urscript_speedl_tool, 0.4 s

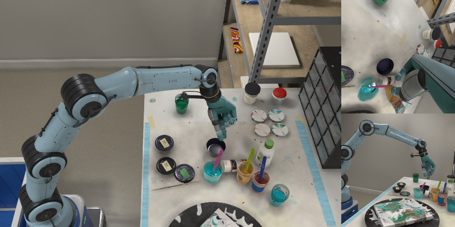R 203 1123 800, 20 64 -74, 43 62 65, 10, tips 18 36 148, 18 75 149, 7 52 88, -12 48 79, -26 46 71. Camera 2026, 0 78 63, 100 0 0

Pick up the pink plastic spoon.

speedl(in_tool([0.036, -0.004, 0.102, 0.00, -0.01, -0.02]), a=5)
rq_move(232)
set_thumb([0.000, 0.000, 0.000])
set_index([0.000, 0.000, 0.000])
set_middle([0.000, 0.000, 0.000])
set_ring([0.000, 0.000, 0.000])
set_little([0.000, 0.000, 0.000])
